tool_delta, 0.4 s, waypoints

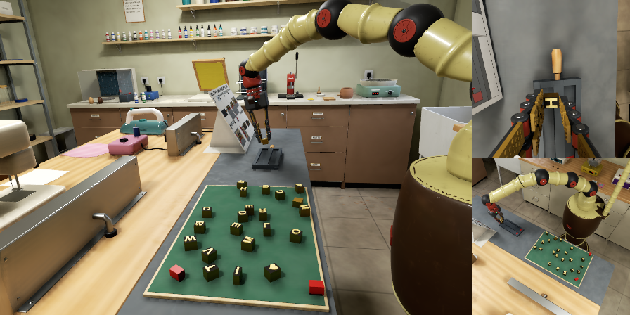R 105 322 1230, 20 98 -6, 96 -20 -21, 23. Base. Camera 400, -1 32 95, 100 4 0

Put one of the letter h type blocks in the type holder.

R498499506500500500494 B500500500
